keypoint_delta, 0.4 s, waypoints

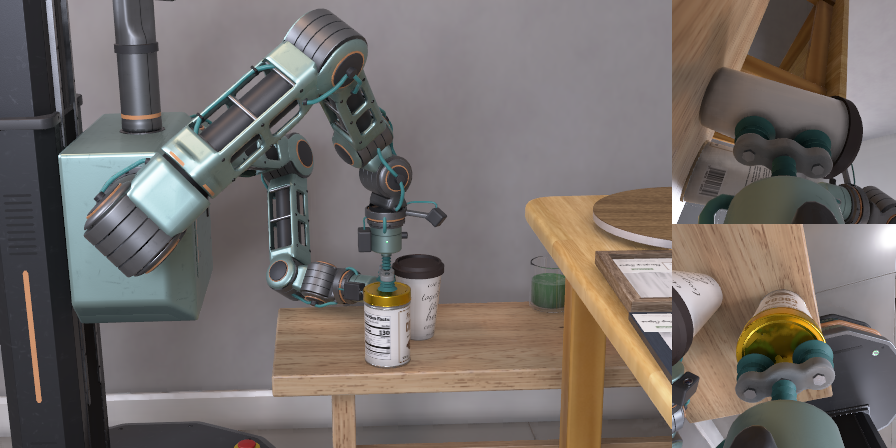R 72 595 1715, 0 100 0, 2 0 -100, 0. L 103 661 1853, 78 -9 -62, 3 -98 18, 40. Camera 1182, -1 27 96, 100 2 0

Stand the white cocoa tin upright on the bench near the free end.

R500510500500501500500501500 L508497538503503502502503502
